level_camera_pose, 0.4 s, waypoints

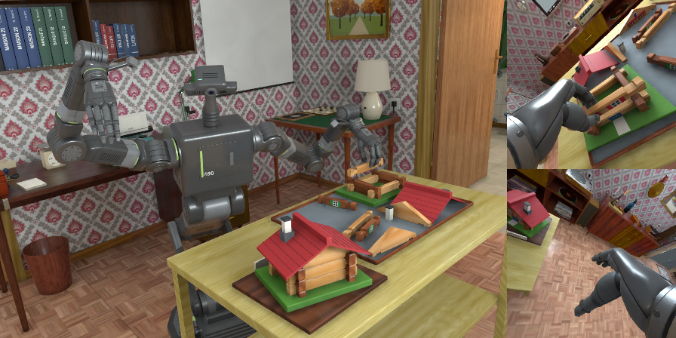R -385 237 1120, 0 100 0, 38 0 -93, 96, tips 15 -12 123, 21 106 124, 4 106 125, -13 107 122, -28 104 102. L 415 534 1632, 6 99 -8, -58 10 81, 13, tips 15 -33 124, 24 -61 125, 6 -60 125, -10 -42 56, -22 -41 51. Base. Camera 1445, -2 31 95, 100 7 0
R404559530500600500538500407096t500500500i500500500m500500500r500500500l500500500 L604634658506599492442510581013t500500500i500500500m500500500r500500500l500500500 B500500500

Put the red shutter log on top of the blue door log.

R404559530500600500538500408096 L604634658505599491442510581000t501484495i499508497m500508496r500501501l501501501
